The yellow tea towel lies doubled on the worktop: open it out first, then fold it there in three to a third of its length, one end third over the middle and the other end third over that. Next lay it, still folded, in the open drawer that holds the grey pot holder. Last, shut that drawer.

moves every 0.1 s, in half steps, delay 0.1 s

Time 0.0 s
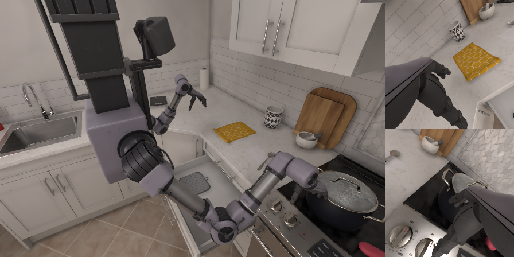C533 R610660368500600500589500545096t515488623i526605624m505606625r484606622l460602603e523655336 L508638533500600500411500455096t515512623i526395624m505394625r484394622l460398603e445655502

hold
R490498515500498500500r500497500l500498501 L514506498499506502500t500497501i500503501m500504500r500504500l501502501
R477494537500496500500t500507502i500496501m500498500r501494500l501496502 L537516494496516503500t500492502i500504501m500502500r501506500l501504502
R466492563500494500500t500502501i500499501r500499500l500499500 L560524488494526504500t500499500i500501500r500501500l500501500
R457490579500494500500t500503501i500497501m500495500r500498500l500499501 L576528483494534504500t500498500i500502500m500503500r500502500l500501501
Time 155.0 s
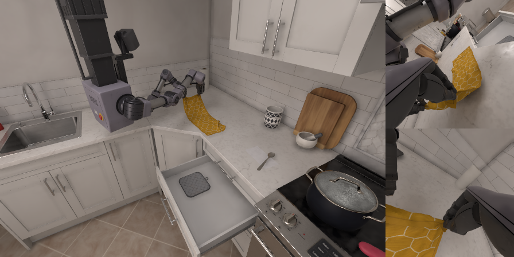C533 R514652634506599512497488599000t514539625i521550626m505552625r489547622l472548609e463626545 L479653617533594499434524571000t514461626i520453624m505450627r489453622l472452609e406658588

R495540511505500496500 L496540512497498514500
R490558515507500495500 L494558517496498521500
R489566517507502495500 L493564519497498523500
R489570517506504496500 L495566520499500524500
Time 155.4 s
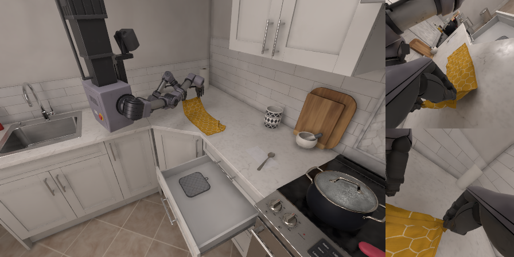C533 R513661636509598516496485599000t514539625i521550626m505552625r489547622l472548609e461630545 L478662619523597497431518570000t514461626i520453624m505450627r489453622l472452609e405658588

R490566515508506497500 L496562516499504524500t502483494
R494562512508510502500 L498560513503510521500
R495560509509514505500 L497558510506514519500t503481494i500506498m500507496
R496548507508514506500 L499546506506514514500t503479493i499507497m500508496
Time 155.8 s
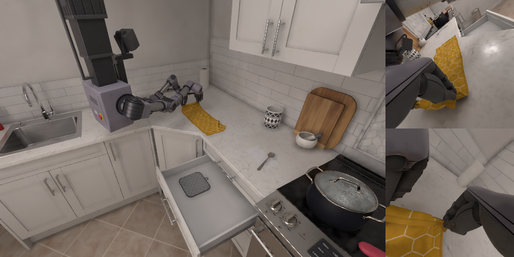C533 R511675640510598520502480598000t514539625i521550626m505552625r489547622l472548609e457638545 L476675623507600497432507573000t514461626i520453624m505450627r489453622l472452609e406655590

R497534505506510505500 L500534504505510512500t503477492i499508497
R501516503 L501516503t504476491i499510496m500509495
Lt503482494i499507497m500508496
Lt502485495i500505498m500507496
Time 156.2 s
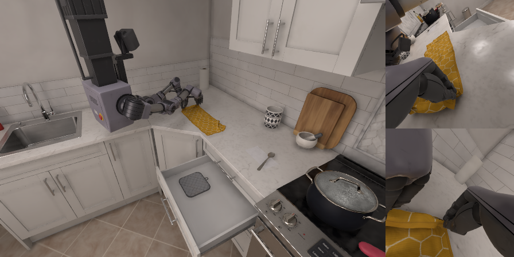C533 R511681640508597523508476597000t514539625i521550626m505552625r489547622l472548609e456641544 L476681624500600500436500577000t514460626i520453624m505449627r489453622l472452609e408652590

hold
hold
Lm500507497 B502509500
B506522500
B510532500
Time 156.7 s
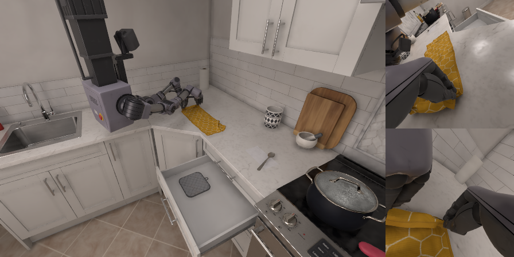C533 R510681641508597523508477597000t514539625i521550626m505552625r489547622l472548609e455642545 L476681624500600500436500577000t514460626i520452625m505449627r489453622l472452609e408652591

B510531500
B506520500
hold
hold
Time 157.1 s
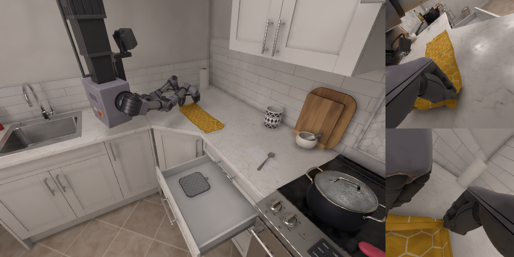C533 R504680653508597523508476597000t514539625i521550626m505552625r489547622l472548609e450642555 L469680636500600500436500577000t514460626i520452625m505449627r489453622l472452609e402652602

hold
R499500502
hold
hold
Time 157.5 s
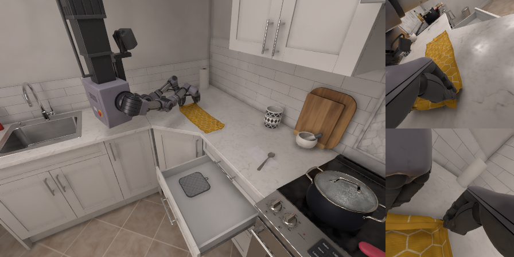C533 R505681652508597523508476597000t514539625i521550626m505552625r489547622l472548609e450642555 L470681635500600500436500577000t514460626i520452625m505449627r489453622l472452609e402652602

hold
R497504505506500501500 L497506505
R495510511514498503500 L492514512500502500500
R493516514520498505500 L487522516500504500500
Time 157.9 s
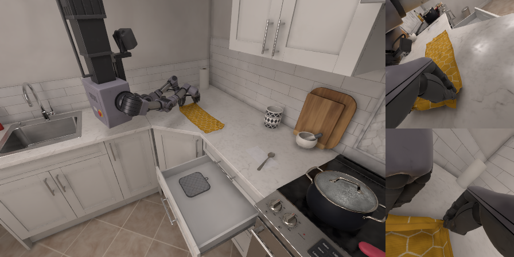C533 R504682653507596527508472596000t514539625i521550626m505552625r489547622l472548609e450643555 L469682636500600500437500578000t514460626i520452625m505449627r489453622l472452609e402652602

R495516515521498506500 L487524516500504500500
R495514513518498505500 L491520513500504500500
R495510509514500503500t503521491 L493516510t502486496i500505498
R497504505508500502500t502513495i500494498m500500499r500505501l499505501 L496506507t502492497i500500499m500502498r500495500l499495500
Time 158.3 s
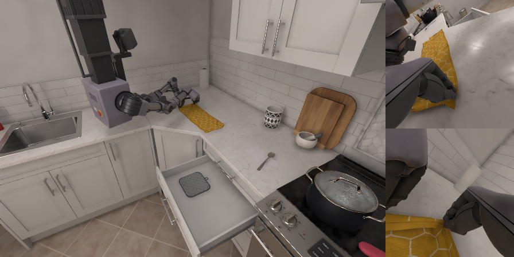C533 R503684656504592538508461592000t514539625i521550626m505552625r489547622l472548609e450645553 L467686639500600500439500579000t514460626i520452625m505449627r489453622l472452609e401652604

Rt501499499i501509501m500508500r499514502l497516502 Lt501504498i501490501m500492498r499490500l498489501
Rt501489500i501514500m500513500r499516500l497515500 Lt501512499i501485501m500487499r498482500l497484500
R500500500t500484501i501514500m500512500 Lt501514499i501485500m500487499l498489500
Rt500489501i501509499m500507500r499508499l499505499 Ll499495499
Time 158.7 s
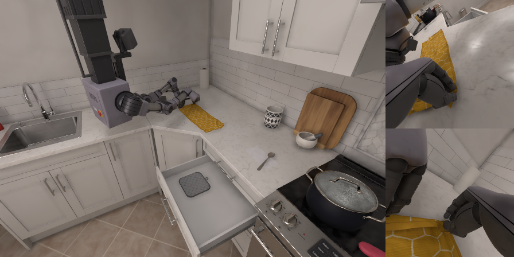C533 R503684657503591541508459591012t515534624i522560626m505562625r488561622l469562610e450646553 L467686639500600500439500579012t515467624i522440626m505439626r488439622l469439610e400652605

Rl499504499 Lt500504500r500496500l499495500
Ll499496500
R500498500 L500498500
R500486500496502500500l500501500 L498484499500500496500
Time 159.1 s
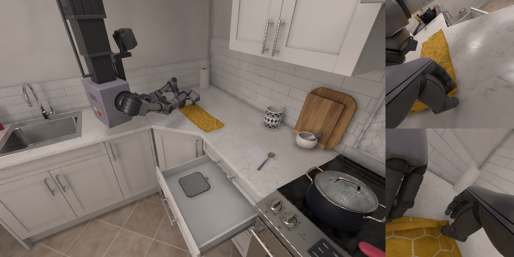C533 R502684657503591541508459591025t515527625i522566625m505567625r487567622l468567609e450646553 L467686639500600500439500579024t515473624i522434625m505434625r487433622l468433610e400652605

R502472496491502500500 L498468499499498488500
R508464488485502499500 L498460499498494486500
R514466476479504498500 L498460499498494486500
R523470463472504497500 L498464495498492486500
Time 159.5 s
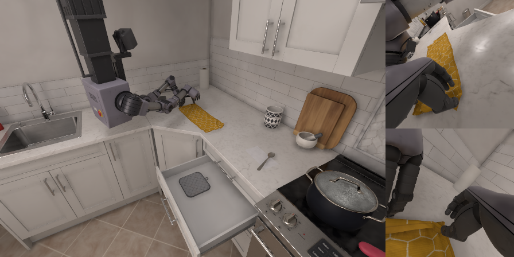C533 R504678654505595531510469594025t515527625i522566625m505567625r487567622l468568609e450644554 L467679639509600499437506577024t515473624i522434625m505434625r487433622l468432610e398655605

R527480455468502497500 L498472495498492486500
R527488460472502497500 L498482495498492490500
R519492471481502497500 L499488497498496495500
R510496485489500499500 L500492500499498497500
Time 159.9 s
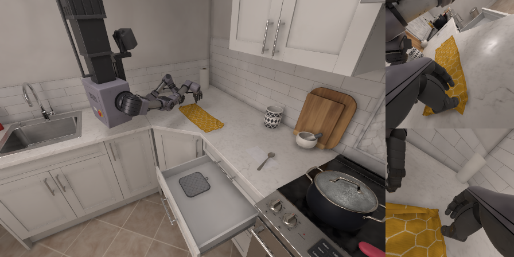C533 R509675646507599514511485598025t515527625i522566625m505567625r487567622l468568609e452640555 L467674638516599499434511574024t515473624i522434625m505434625r487433622l468432610e396659604

L500498500
hold
hold
R504502484497502501500t500501500r500499500 L514502482497504501500t500499500r500501500
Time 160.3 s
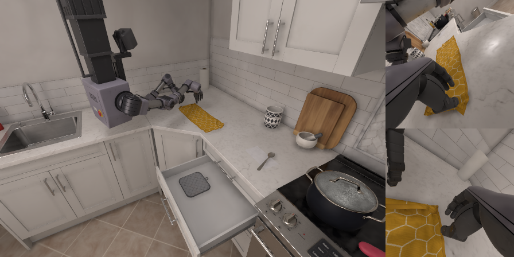C533 R509675644507599511510488599025t515527625i522566625m505567625r487567622l468568609e453638555 L467674638517599499434512574024t515473624i522434625m505434625r487433622l468432610e396659604

R509504469496506503500m500499500l500499500 L530504464492508503500l500501500
R516508452494508504500 L543506446489512504500
R519506445494508504500t500501500 L551506439487514504500t500499500m500501500
R519508440493508505500i500499500 L556506434487516504500t500497499
